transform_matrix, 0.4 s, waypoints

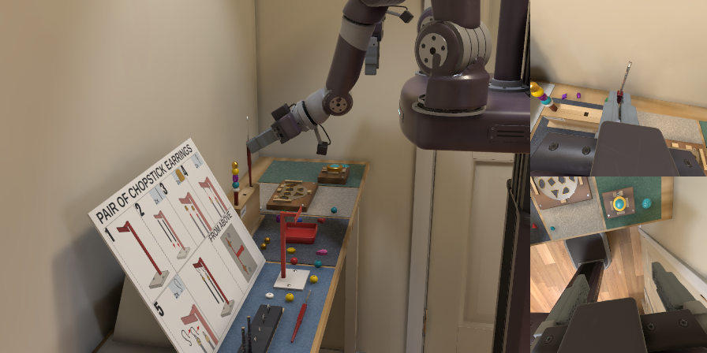R 238 -338 1128, 0 0 -100, 0 -100 0, 94. L 477 5 998, 86 0 -51, 0 -100 -1, 7. Base. Camera 117 1372 1389, 23 -92 -31, -97 -23 -2
right matrix: 1.000 0.000 -0.003 0.238 0.000 -1.000 -0.005 -0.338 -0.003 0.005 -1.000 1.128; gripper: 0.094
left matrix: 0.514 0.000 0.857 0.477 -0.005 -1.000 0.003 0.005 0.857 -0.005 -0.514 0.998; gripper: 0.007
base: 0.000 0.000 0.000

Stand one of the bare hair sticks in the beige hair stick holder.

right matrix: 1.000 0.000 -0.004 0.238 0.000 -1.000 -0.005 -0.338 -0.004 0.005 -1.000 1.127
left matrix: 0.516 0.000 0.857 0.477 -0.006 -1.000 0.003 0.006 0.857 -0.007 -0.516 0.947; gripper: 0.000
